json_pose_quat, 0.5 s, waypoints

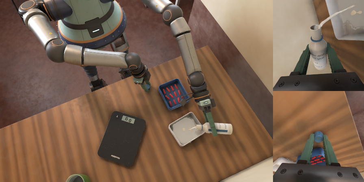R 488 129 19, 17 20 -97, -76 65 0, 24. L 812 283 86, 93 -10 -34, -32 20 -93, 41. Camera 860 -26 937, -38 10 -92, 39 92 -6
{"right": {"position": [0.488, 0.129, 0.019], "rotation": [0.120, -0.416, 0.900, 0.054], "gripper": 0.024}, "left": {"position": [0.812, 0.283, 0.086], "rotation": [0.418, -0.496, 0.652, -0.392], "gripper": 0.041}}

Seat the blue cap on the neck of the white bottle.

{"right": {"rotation": [0.119, -0.416, 0.900, 0.055], "gripper": 0.001}, "left": {"position": [0.809, 0.284, 0.086], "rotation": [0.383, -0.549, 0.607, -0.428], "gripper": 0.035}}
